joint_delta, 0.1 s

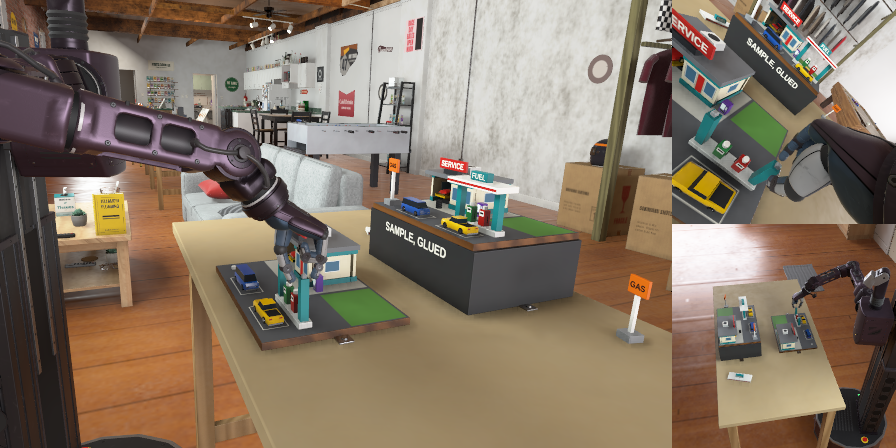R joints 107 87 -122 112 73 -38 18, 450 -355 946, 4 1 -100, 97 24 4, 12, tips 13 22 104, 13 57 105, 5 37 60, -8 34 53, -18 33 48. Torso joints 678. Base. Camera 384 -1007 1187, 16 96 -25, 99 -16 3

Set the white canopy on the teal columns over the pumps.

R513506518506519472487499t500500500i500500500m500500501r500500502l501500502 B500500500
